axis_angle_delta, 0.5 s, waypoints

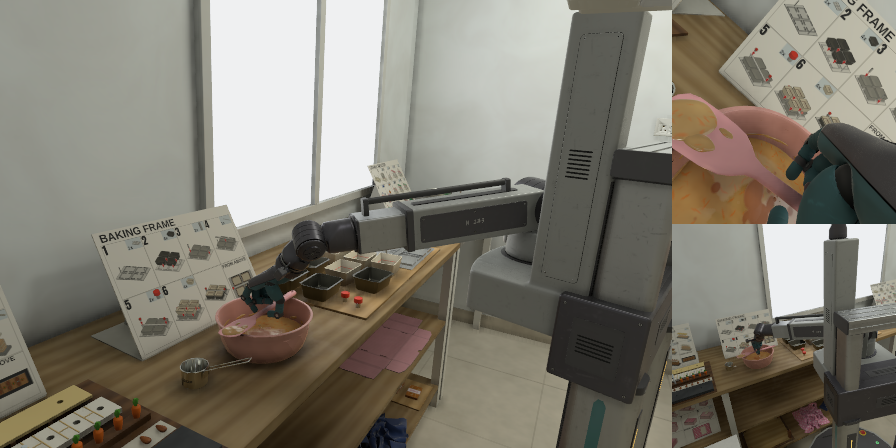R 478 502 80, 0 0 -100, 97 26 0, 11, tips 17 25 104, 17 69 105, 7 34 79, -8 30 73, -18 31 64. Base. Camera -307 1134 570, 65 -72 -25, -74 -68 4

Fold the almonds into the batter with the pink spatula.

position: 0.2 -0.7 2.3; gripper: 1.2; thumb: 0.0 0.0 0.0; index: 0.0 0.0 0.0; middle: -0.1 0.3 0.8; ring: -0.1 0.2 0.5; little: 0.0 0.1 0.6
